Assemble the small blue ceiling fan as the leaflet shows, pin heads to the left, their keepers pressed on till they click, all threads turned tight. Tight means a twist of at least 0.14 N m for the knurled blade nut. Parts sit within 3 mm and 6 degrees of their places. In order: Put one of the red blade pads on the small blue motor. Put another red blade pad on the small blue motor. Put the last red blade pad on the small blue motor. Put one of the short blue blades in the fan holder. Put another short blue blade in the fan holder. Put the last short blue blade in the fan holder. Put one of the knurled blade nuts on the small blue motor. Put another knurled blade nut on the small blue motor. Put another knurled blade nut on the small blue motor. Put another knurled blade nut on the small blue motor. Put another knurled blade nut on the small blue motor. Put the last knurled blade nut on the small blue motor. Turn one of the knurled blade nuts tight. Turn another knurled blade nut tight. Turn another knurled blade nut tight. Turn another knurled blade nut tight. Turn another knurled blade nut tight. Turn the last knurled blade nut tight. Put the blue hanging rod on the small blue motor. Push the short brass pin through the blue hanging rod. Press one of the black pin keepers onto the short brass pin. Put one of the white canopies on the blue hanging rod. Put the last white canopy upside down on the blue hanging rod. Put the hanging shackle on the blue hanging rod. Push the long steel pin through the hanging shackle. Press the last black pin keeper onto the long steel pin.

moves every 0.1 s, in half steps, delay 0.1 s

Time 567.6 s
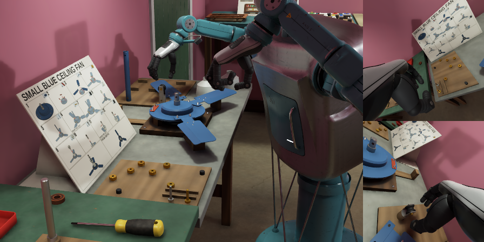C520 R480622701492600496415491448047t515515624i521577625m504577625e570594732 L526582520500600500600500508011t518472606i517434608m506457574e590568471

Rt500504500i500496500m500495500
Rt500504500i500496500m500495500
Rt500504500i500496500m500495500
Rt500504500i500496500m500495500
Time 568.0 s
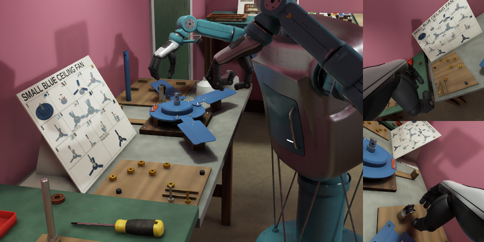C520 R480622701492600496415491448036t516520625i521572625m504570625e570594732 L526582520500600500600500508011t518472606i517434608m506457574e590568471

Rt500505500i500496500m500495500
Rt500505500i500496500m500495500
Rt499505500i500496500m500495500
Rt499505500i500496500m500495500
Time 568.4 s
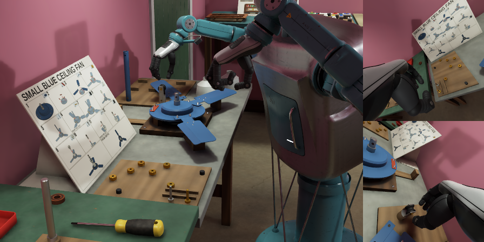C520 R480622701492600496415491448023t515527625i521566625m504563625e570594732 L526582520500600500600500508011t518472606i517434608m506457574e590568471

Rt500505500i500496500m500495500
Rt500505500i500496500m500495500
Rt500505500i500496500m500495500
Rt500505500i500496500m500495500
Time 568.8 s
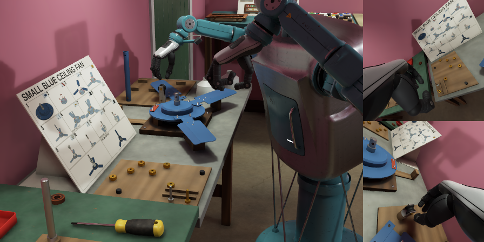C520 R480622701492600496415491448013t515532625i521562625m504558626e570594732 L526582520500600500600500508011t518472606i517434608m506457574e590568471

Rt500505500i500496500m500495500
Rt500505500i500496500m500495500
Rt500505500i500495500m500496500
R500502506t500496500i500503500m500508500
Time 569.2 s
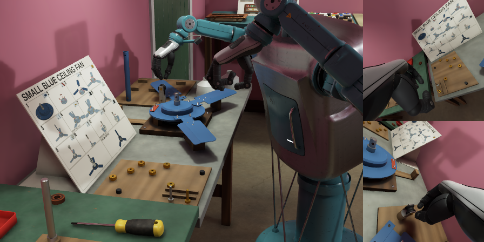C520 R480622701492600496415491448001t515538625i521557625m504552626e570594732 L526582520500600500600500508011t518472606i517434608m506457574e590568471

R502510523504502499500t500489500i500510500m500515500
R505520545507506496500t500484500i500515500m500519500
R504532569510510492500t500482500i500517500m500514500
R505540584513512491500t500482500i500517500m500516500e504500499
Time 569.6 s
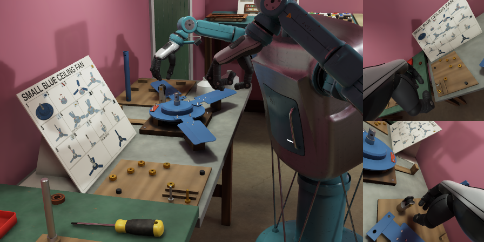C520 R480626710495600501413496451033t515523625i521571625m504571626e571594732 L526582520500600500600500508011t518472606i517434608m506457574e590568471

R505542588513512491500t500482500i500518500m500518500
R506538578512510493500t500482500i500518500m500519500
R505534551508506494500m500514500
R502528525505504497500t500493499
